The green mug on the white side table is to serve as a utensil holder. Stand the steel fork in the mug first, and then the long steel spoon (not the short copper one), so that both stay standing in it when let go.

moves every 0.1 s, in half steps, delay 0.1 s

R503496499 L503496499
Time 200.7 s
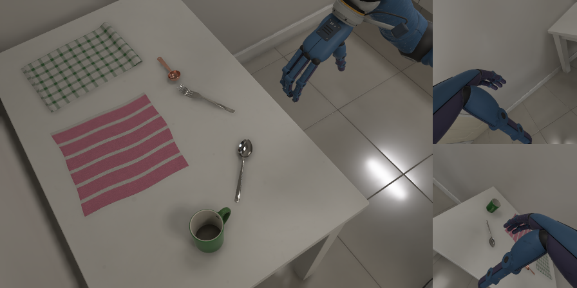C559 R548679402500600500417500445116t515473639i523611642m506611642r489611637e634714466 L600673230500600500583500555116t515527639i523389642m506389642r490388637e706651158

hold
Rr500488501
Rr499450491
Ri501500500r500427464
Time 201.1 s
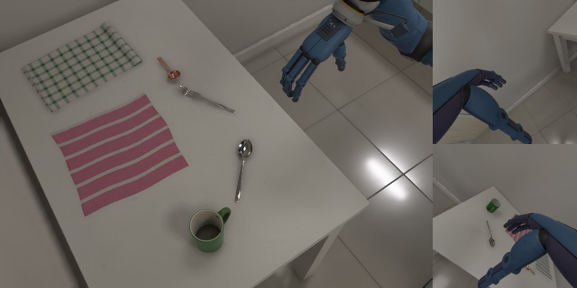C559 R548679402500600500417500445116t515473639i523611642m506611642r489609638e634714466 L600673230501600500583500555116t515527639i523389642m506389642r490388637e706650158

Rr502437437
Rr502469444
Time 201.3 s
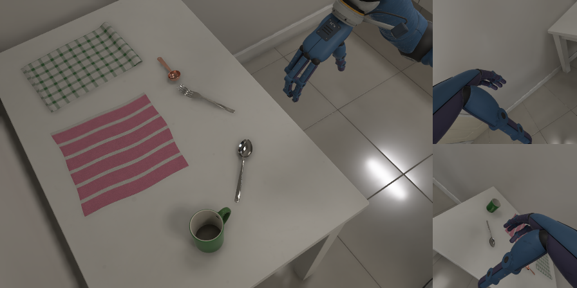C559 R548679402500600500417500445116t515473639i523611642m506611642r489562628e634714466 L600673230500600500583500555116t515527639i523389642m506389642r490388637e706650158

hold
Rr501500491
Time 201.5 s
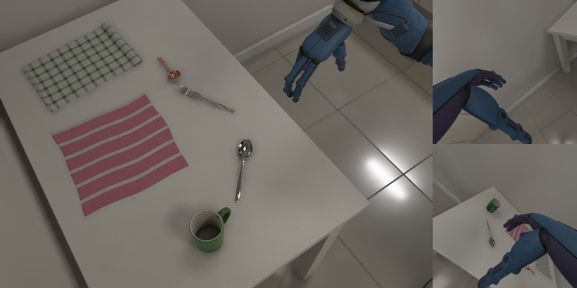C559 R548679402500600500417500445116t515473639i524611642m506611642r490531580e634714466 L600673230500600500583500555116t515527639i523389642m506389642r490388637e706650158

hold
R498496503t500503501i500496500m500496500r500500499
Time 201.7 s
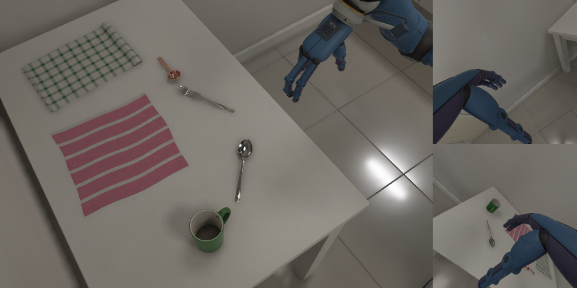C559 R548679402500600500417500445116t515473639i524611642m506611642r491531572e634714466 L600673230500600500583500555116t515527639i523389642m506389642r490388637e706650158

R488500509t500507502i500493500m500493500r500500499
R477502514t500510502i500490500m500490500
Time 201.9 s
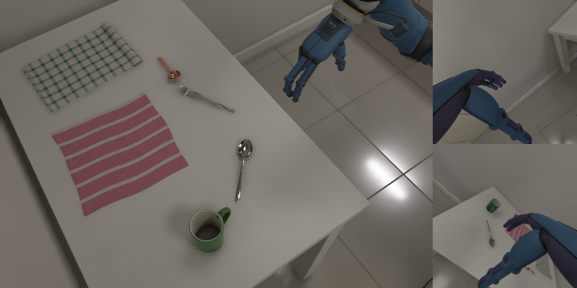C559 R548679402500600500417500445116t515473639i524610642m506610642r491531571e634714466 L600673230500600500583500555116t515527639i523389642m506389642r490388637e706650158

R470506519500498500500t500511502i500490500m500489500
R462510524500494500500t500510504i500489500m500489500
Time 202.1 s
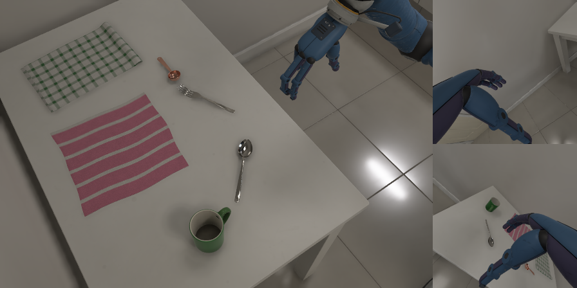C559 R546679403500600500417500445114t515477640i524605642m506606642r491531571e634713466 L600673230500600500583500555116t515527639i523389642m506389642r490388637e706650158

R455516527500492500500t500510502i500489500m500489500
R451520531502490501500t500511500i500489500m500489500
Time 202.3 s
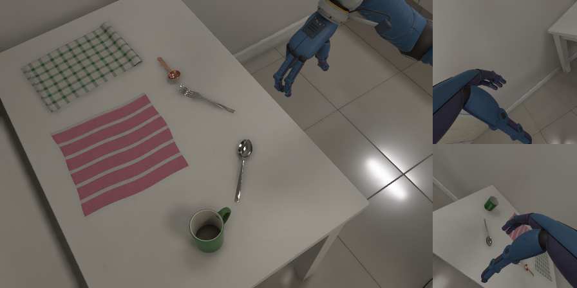C559 R541681406501600500418501443096t515485642i524597642m506597642r491531570e633712466 L600673230500600500583500555116t515527639i523389642m506389642r490388637e706650158

R444524534502488501500t500511498i500489500m500489500
R443528535500486500500t500501498i500489500m500489500
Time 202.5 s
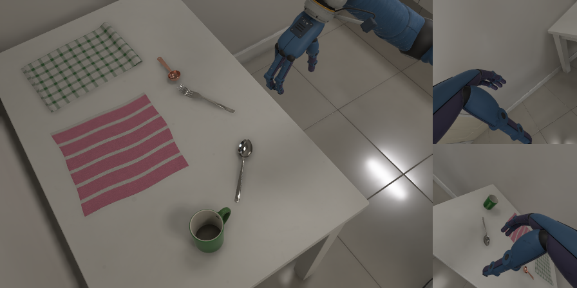C559 R535684410501600500420501440082t515493644i524590642m506590642r491531570e633711466 L600673230500600500583500555116t515527639i523389642m506389642r490388637e706650158

R443532535500486500500t500501500i500489500m500489500
R444536534501488503500t500503498i500489500m500489500
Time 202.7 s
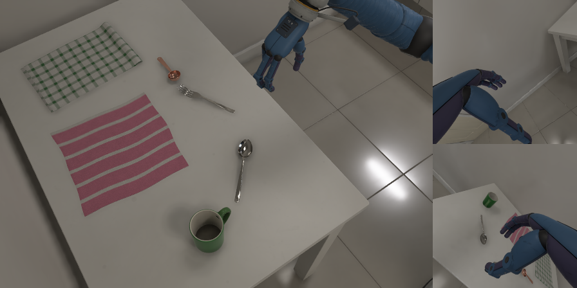C559 R529687414502600501423502436071t515497644i524583642m506583642r491531570e632709466 L600673230500600500583500555116t515527639i523389642m506389642r490388637e706650158

R444536534501488503500t500509499i500489500m500489500
R444538534502488501500t500507501i500489500m500489500
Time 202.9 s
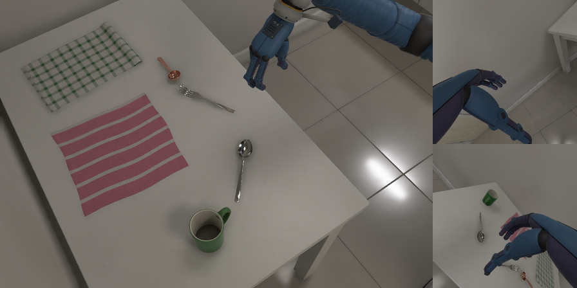C559 R524690417502600501426502433069t515494643i524577642m506578642r491531570e631708466 L600673230500600500583500555116t515527639i523389642m506389642r490388637e706650158

R447538533502486501500t500508501i500489500m500489500
R450542532502486501500t500509501i500495500m500495500
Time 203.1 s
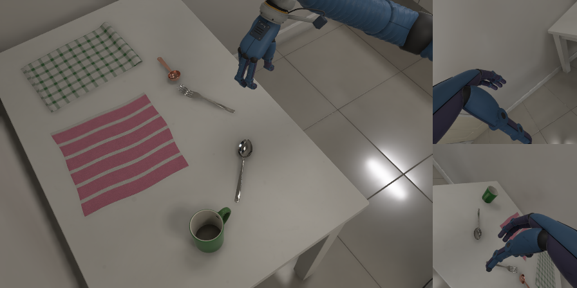C559 R517695420502600501429502430056t515500643i524570642m506571642r491531570e630705466 L600673230500600500583500555116t515527639i523389642m506389642r490388637e706650158

R451544531502488501500t500511501i500494500m500495500
R451546531500488500500t500511501m500496500
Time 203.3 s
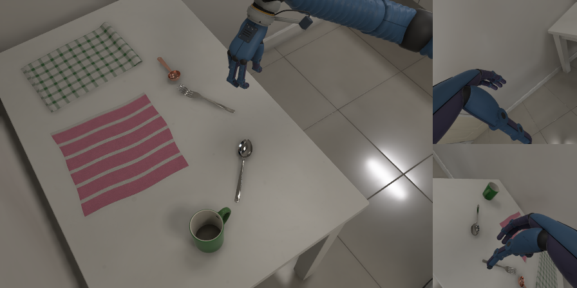C559 R511700424502600501433502426045t515504643i524564642m506564642r491531570e628703465 L600673230500600500583500555116t515527639i523389642m506389642r490388637e706650158

R452548529499486502500t500511501
R453548527501486503500t500511500
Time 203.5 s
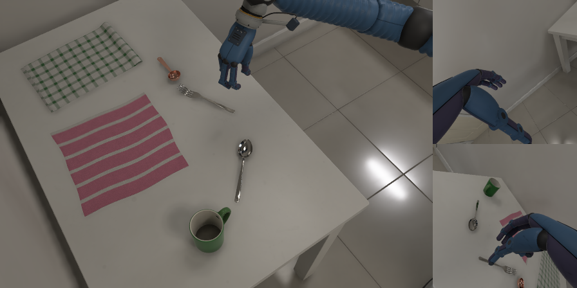C559 R506705427502600502436503423036t515511644i524561642m506562642r491531570e626700464 L600673230500600500583500555116t515527639i523389642m506389642r490388637e706650158

R454550528502488501500t500510501i499495498m500495498r500500499
R457552528502486501500t500499500i499500500m501500500r500500501
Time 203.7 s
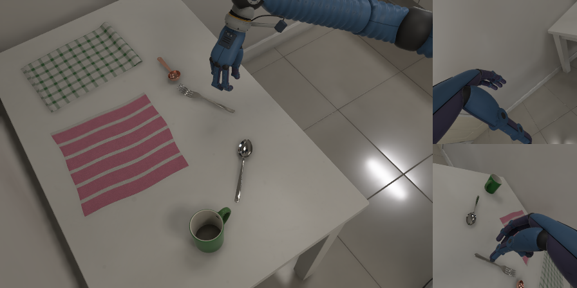C559 R499712432502600502442503419025t515519645i524559642m506559642r491531570e623699462 L600673230500600500583500555116t515527639i523389642m506389642r490388637e706650158

R459554524502486501500t500499500i500501500m500501500r500500501
R461554521502486501500t500500499m500503501
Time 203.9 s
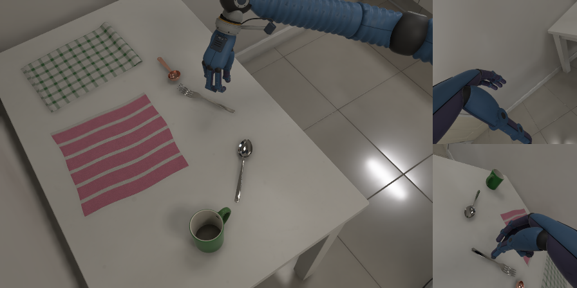C559 R494719435502600502446503416018t515524645i523557641m506557641r491531570e619700458 L600673230500600500583500555116t515527639i523389642m506389642r490388637e706650158

R467550520502488501500
R473546517502492501500r500500499
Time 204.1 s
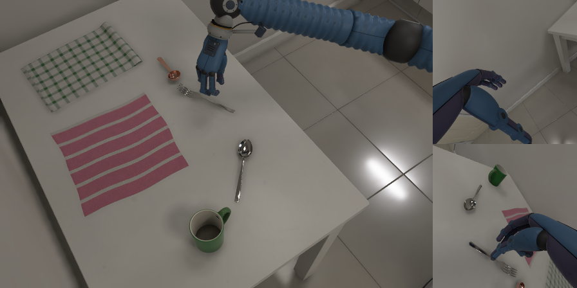C559 R489725438502600502450503413023t515521645i524559642m506559642r491531571e614701452 L600673230500600500583500555116t515527639i523389642m506389642r490388637e706650158

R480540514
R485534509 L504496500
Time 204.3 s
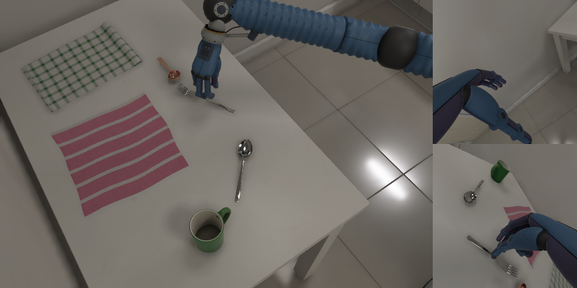C559 R485731440502600502453503412020t515524644i524559642m506560642r491531571e611702448 L600673230500600500583500555116t515527639i523389642m506389642r490388637e706650158

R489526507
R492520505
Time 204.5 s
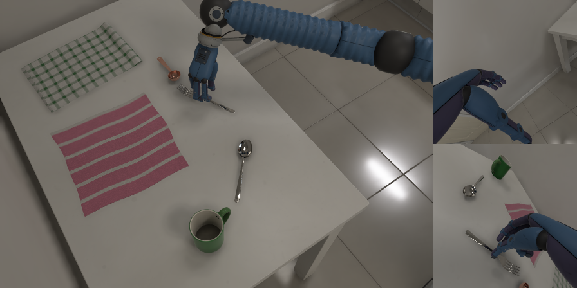C559 R484734441502600502454503411020t515524644i524559642m506560642r491531570e609702445 L600673230500600500583500555116t515527639i523389642m506389642r490388637e706650158

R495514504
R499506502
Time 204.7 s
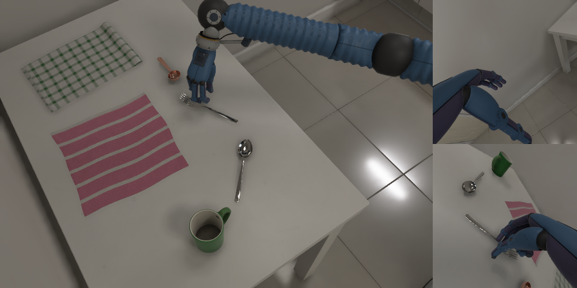C559 R482738441502600503454503411020t515524644i524559642m506560642r491531570e607703443 L600673230500600500583500555116t515527639i523389642m506389642r490388637e706650158

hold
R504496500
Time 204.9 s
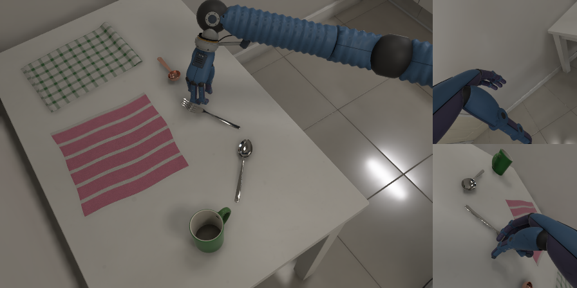C559 R481739442502600503454503411020t515524644i524559642m506560642r491531570e607703442 L600673230500600500583500555116t515527639i523389642m506389642r490388637e706650158

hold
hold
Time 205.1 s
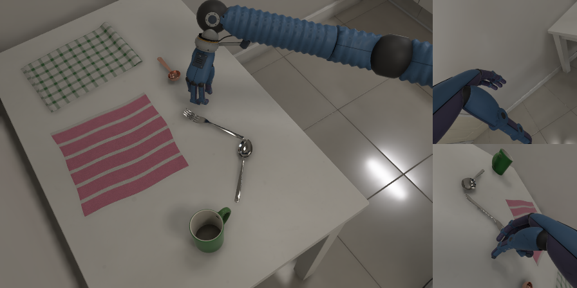C559 R481739442502600503454504411020t515524644i524559642m506560642r491531570e607703442 L600673230500600500583500555116t515527639i523389642m506389642r490388637e706650158

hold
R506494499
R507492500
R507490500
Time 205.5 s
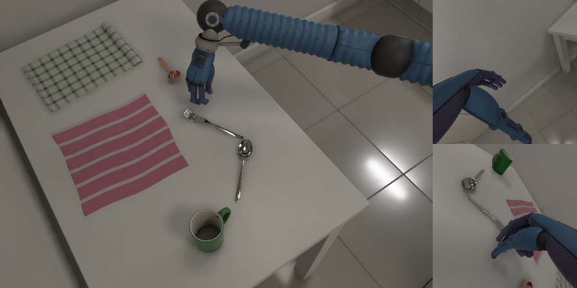C559 R481739442502600503454504412020t515524644i524559642m506560642r491531570e607703442 L600673230500600500583500555116t515527639i523389642m506389642r490388637e706650158

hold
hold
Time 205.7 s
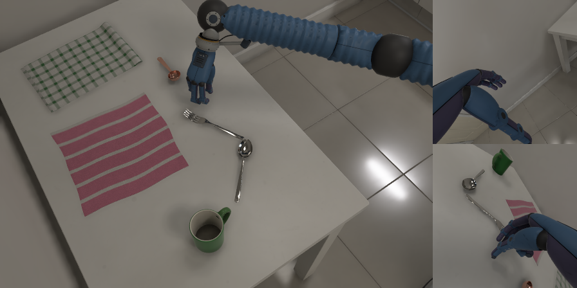C559 R482739442502600503454504412020t515524644i524559642m506560642r491531570e607703443 L600673230500600500583500555116t515527639i523389642m506389642r490388637e706650158

hold
R508482484
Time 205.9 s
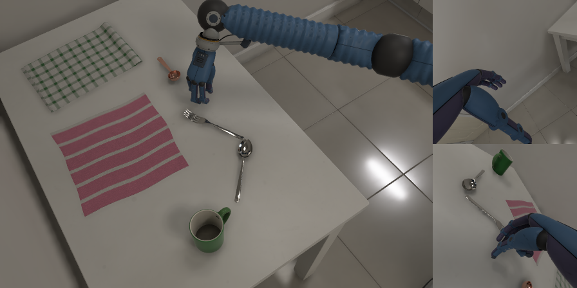C559 R482739442502600503454504412020t515524644i524559642m506560642r491531570e607703443 L600673230500600500583500555116t515527639i523389642m506389642r490388637e706650158

R514468466
R520472444500498500500
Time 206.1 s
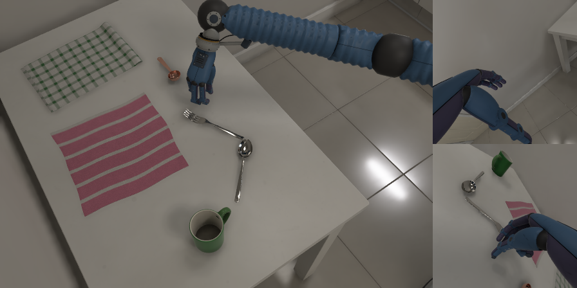C559 R482737440502600503454503412020t515524644i524559642m506560642r491531570e608703443 L600673230501600500583500555116t515527639i523389642m506389642r490388637e706650158

R524488426
R524504419e515526507
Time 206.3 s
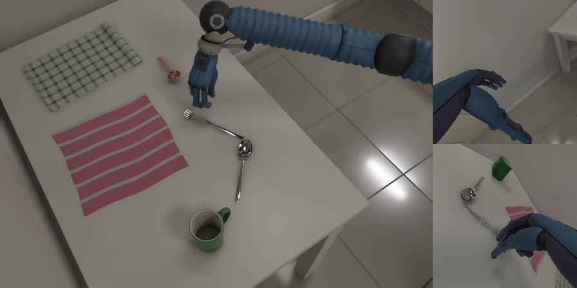C559 R484735433502600503454504411020t515524644i524559642m506560642r491531570e609704445 L600672230500600500583500555116t515527639i523389642m506389642r490388637e706650158

R523512425
R519516446
